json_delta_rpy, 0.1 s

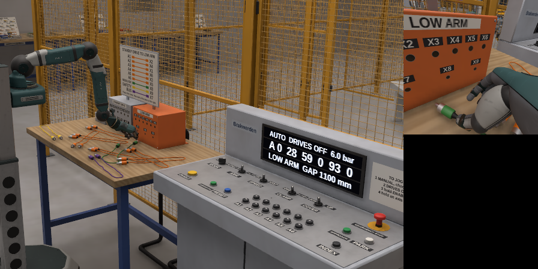R 624 -107 905, 47 36 -81, 61 -79 0, 19, tips 15 23 124, 15 71 126, 7 43 74. Base. Camera -905 -2778 1824, 58 76 -28, 80 -60 2

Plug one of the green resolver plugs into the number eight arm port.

{"arm": {"position": {"x": 8.3, "y": 6.8, "z": -6.2}, "rotation": {"roll": 2.0, "pitch": -0.6, "yaw": -1.0}}}
